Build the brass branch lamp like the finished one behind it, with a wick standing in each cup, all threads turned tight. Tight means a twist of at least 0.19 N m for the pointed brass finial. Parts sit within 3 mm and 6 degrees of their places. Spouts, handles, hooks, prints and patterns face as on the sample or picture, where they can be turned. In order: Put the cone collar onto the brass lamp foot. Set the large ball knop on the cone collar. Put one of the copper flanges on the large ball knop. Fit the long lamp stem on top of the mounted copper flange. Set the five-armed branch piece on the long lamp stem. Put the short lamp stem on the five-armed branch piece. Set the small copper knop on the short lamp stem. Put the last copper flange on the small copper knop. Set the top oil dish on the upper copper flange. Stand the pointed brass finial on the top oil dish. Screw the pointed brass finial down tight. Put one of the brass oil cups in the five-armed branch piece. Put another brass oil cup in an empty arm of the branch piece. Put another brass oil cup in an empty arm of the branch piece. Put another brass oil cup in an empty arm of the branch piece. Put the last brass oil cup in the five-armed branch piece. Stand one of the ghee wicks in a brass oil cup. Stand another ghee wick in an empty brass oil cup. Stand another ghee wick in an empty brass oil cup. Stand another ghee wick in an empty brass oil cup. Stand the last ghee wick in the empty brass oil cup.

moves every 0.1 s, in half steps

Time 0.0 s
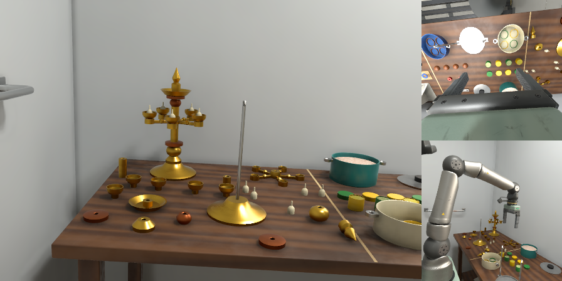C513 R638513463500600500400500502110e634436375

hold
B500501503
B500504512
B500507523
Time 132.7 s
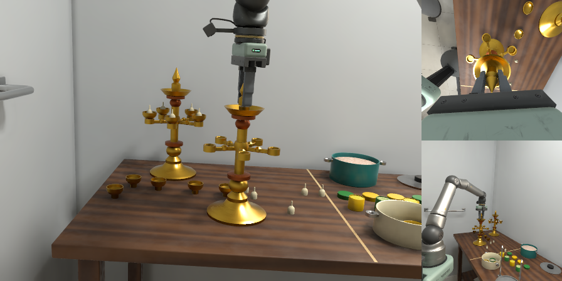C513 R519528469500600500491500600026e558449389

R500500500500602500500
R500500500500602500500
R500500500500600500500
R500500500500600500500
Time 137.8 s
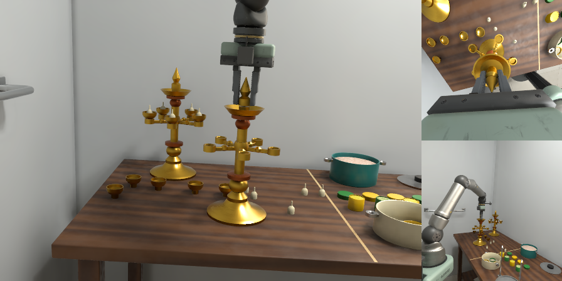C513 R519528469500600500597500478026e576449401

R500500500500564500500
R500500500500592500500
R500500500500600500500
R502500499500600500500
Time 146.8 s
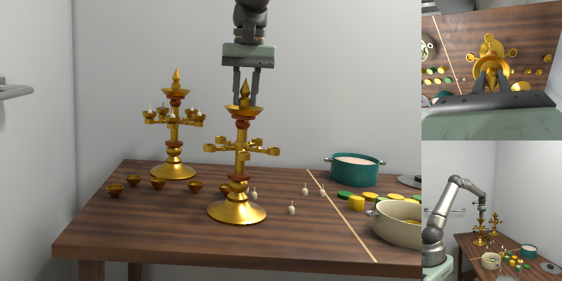C513 R519529469500600500401500512026e564448393

R500500500500602500500
R500500500500602500500
R502500499500600500500
R502500499500600500500
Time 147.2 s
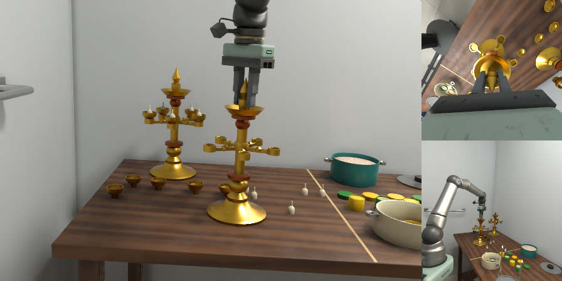C513 R519529469500600500437500578026e561449391

R502500499500602500500
R500500500500602500500
R500500500500600500500
R502500499500600500500
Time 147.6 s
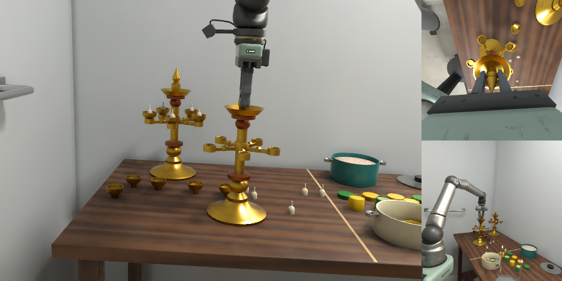C513 R519529469500600500510500600026e557449389

R502500499500602500500
R502500499500602500500
R502500499500600500500
R502500499500578500500
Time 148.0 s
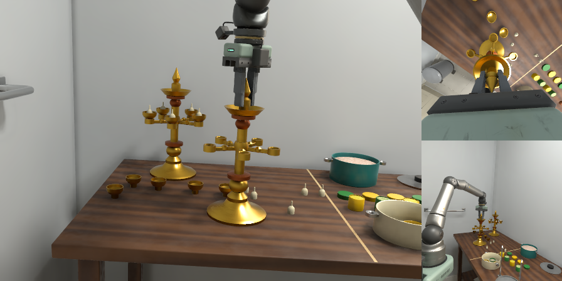C513 R519529469500600500575500566026e553451387

R502500499500538500500
hold
hold
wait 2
R502500499500498500510
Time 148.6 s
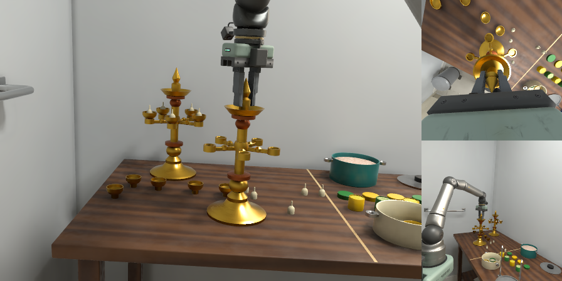C513 R519529469500600500581500558026e552451386

hold
R500500500
hold
R500500500499476498500
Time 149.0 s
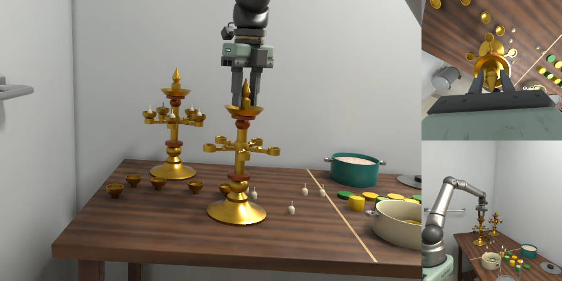C513 R519529469500600500579500561036e552451386

R500500500499432498500
R500500500500404500500
R500500500501396502500
R500500500500394500500
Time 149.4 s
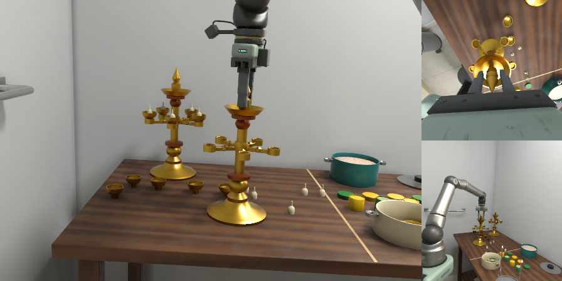C513 R519529468500600500520500598036e556450388

R500500500500394500500
R500500500500394500500
R500500500500394500500
R500500500498394501500
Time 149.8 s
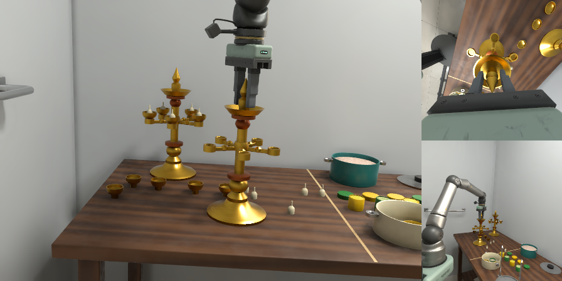C513 R519529469500600500451500587036e560449390

R500500500500396500500
R500500500500396500500
R500500500499394498500
R500500500500394500500
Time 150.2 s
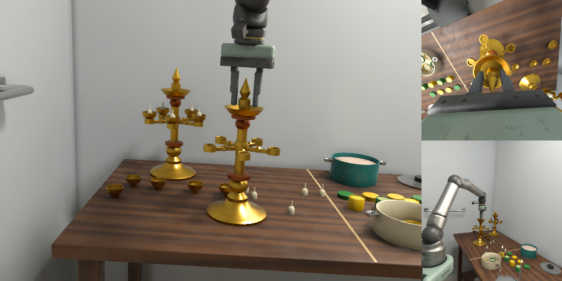C513 R519529469500600500401500515036e563448393

R500500500500394500500
R500500500500394500500
R500500500500396500500
R500500500500396500500
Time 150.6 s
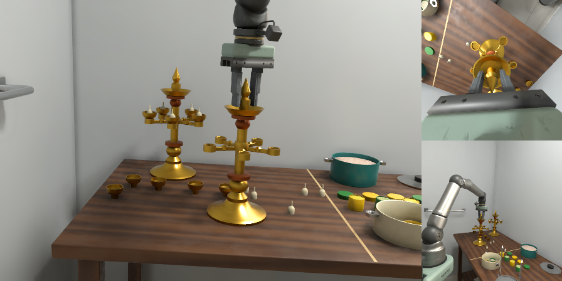C513 R519529469500600500421500439036e567448395

R500500500500394500500
R500500500500394500500
R500500500500394500500
R500500500500394500500
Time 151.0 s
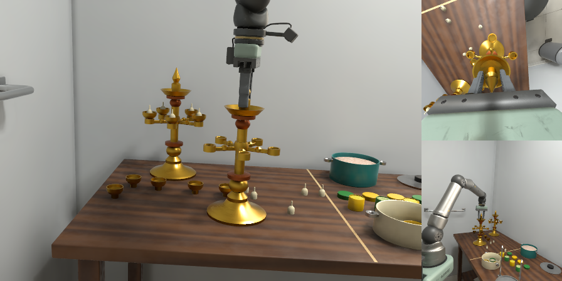C513 R519529469500600500490500400036e570448397

R500500500500394500500
R500500500500396500500
R500500500500396500500
R500500500500394500500
